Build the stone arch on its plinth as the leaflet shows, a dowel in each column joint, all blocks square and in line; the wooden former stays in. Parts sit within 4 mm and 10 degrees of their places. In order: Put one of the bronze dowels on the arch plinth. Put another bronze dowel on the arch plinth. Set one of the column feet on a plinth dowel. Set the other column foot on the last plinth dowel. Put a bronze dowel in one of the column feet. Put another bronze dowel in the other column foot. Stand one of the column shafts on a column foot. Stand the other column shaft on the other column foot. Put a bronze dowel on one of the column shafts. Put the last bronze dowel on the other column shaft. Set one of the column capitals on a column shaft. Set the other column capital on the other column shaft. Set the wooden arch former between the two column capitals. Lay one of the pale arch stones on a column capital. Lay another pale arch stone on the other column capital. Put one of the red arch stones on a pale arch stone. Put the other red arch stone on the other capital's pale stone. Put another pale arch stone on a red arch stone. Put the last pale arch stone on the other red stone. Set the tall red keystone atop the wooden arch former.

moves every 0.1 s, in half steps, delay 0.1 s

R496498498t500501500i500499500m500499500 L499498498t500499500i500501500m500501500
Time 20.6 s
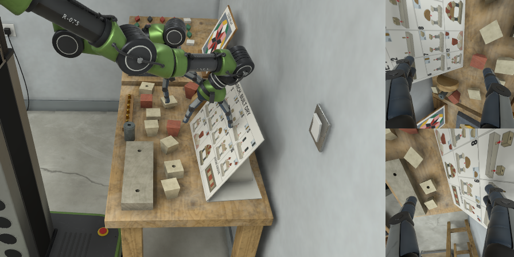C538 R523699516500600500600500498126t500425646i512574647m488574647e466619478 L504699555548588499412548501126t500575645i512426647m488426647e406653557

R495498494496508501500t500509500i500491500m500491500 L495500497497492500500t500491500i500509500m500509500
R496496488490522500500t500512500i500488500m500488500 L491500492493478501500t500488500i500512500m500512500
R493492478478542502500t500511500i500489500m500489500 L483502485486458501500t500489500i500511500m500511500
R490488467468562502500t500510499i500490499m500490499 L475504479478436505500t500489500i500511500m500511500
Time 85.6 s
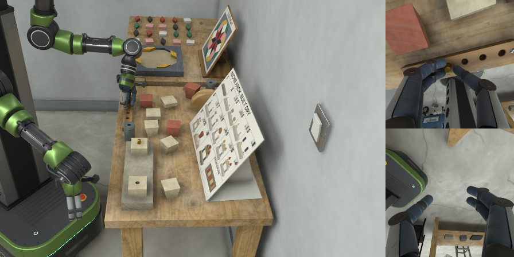C538 R416760468494599491538494408065t500458645i512540646m488540646e359667497 L446744595500600500473500404013t500515645i512486646m488485646e365677611

hold
Lm500502500
Lt500499500i500501500
hold
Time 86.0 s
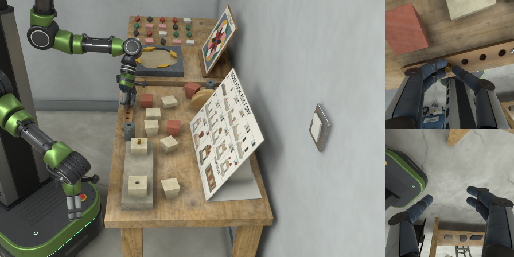C538 R416760468494599491538494408065t500458645i512540646m488540646e359667497 L446744595500600500473500404009t500513645i512487646m488487646e365677611

Lt500499500i500501500
Lt500499500i500502500m500501500
Lt500499500
Lt500499500m500501500
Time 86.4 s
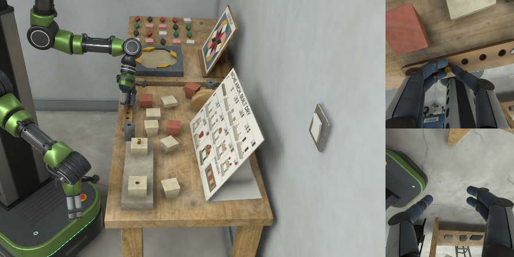C538 R416760468494599491538494408065t500458645i512540646m488540646e359667497 L446744595500600500473500404006t500512645i512489646m488488646e365677611

Lt500499500m500501500
Lt500499500i500501500m500501500
Lt500497501i500504501m500503501
Lm500504501
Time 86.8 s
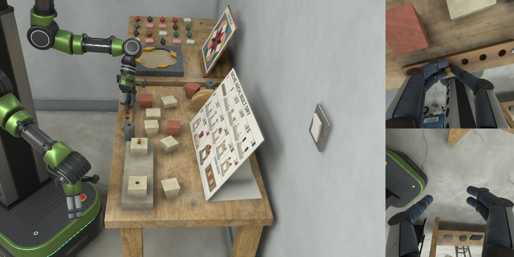C538 R416760468494599491538494408065t500458645i512540646m488540646e359667497 L446744595500600500473500404005t500511645i512489646m488489646e365677611

Lt500499500i500505500
Lt500499499i500502499m500501499
Lt500498498i500502498m500501498
Lt500495498i500504498m500503498
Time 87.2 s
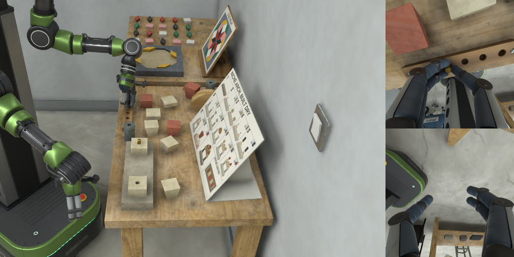C538 R416760468494599491538494408065t500458645i512540646m488540646e359667497 L446744595500600500473500404002t500510645i512491647m488491647e365677611

hold
Lt500496499
hold
hold
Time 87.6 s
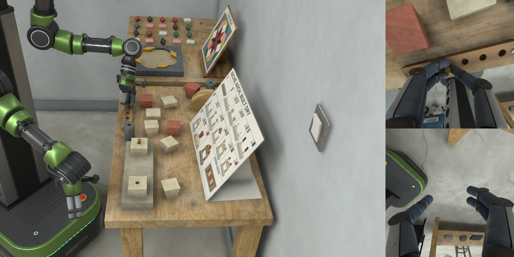C538 R416760468494599491538494408065t500458645i512540646m488540646e359667497 L446744595500600500473500404001t500509645i512492647m488491646e365677611

L498480501
L499458496501500502500
L506432469502504506500
L515416438503508513500
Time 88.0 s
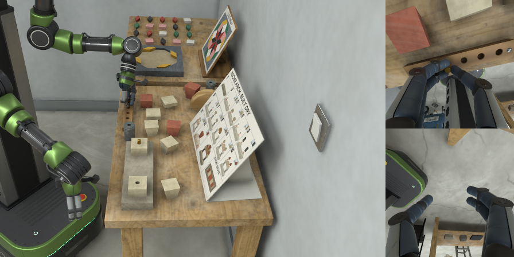C538 R416760468494599491538494408065t500458645i512540646m488540646e359667497 L446740594500600500473500404001t500509645i512492647m488491646e365677612

L525412399501512517500
L530418370499512518500
L532430350498512517500
L531440338498512514500
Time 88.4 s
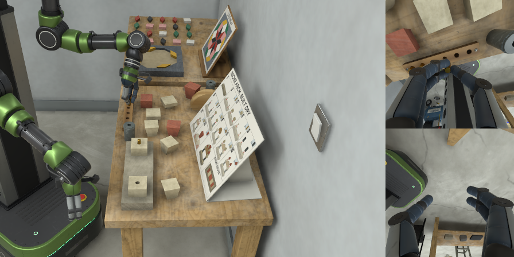C538 R416760468494599491538494408065t500458645i512540646m488540646e359667497 L450727577491600501467498406001t500509645i512492647m488491646e377679613

L530450331499510511500
L530456328499508508500
L529464327498504507500
L531470326498500504500
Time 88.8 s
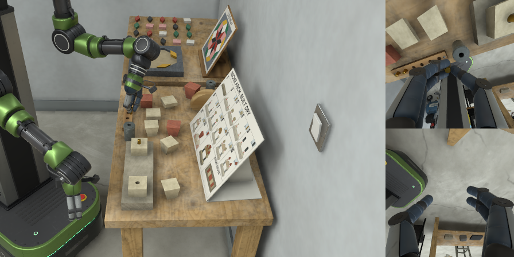C538 R416760468494599491538494408065t500458645i512540646m488540646e359667497 L455720552486599502463497407001t500509645i512492647m488491646e394678606

L530476324
L530478324499494498500
L528482325498492497500
L528484325498490494500
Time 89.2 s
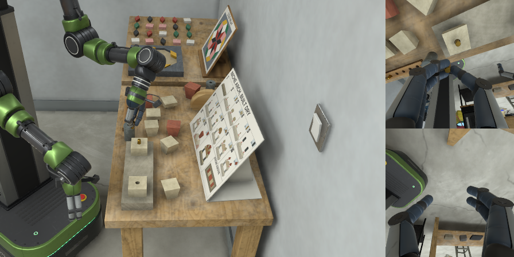C538 R416760468494599491538494408065t500458645i512540646m488540646e359667498 L459717528485599502464497407001t500509645i512492647m488491646e404675597

L528486325498488491500
L528490325499486488500
L528496325496482485500
L526506329496480482500
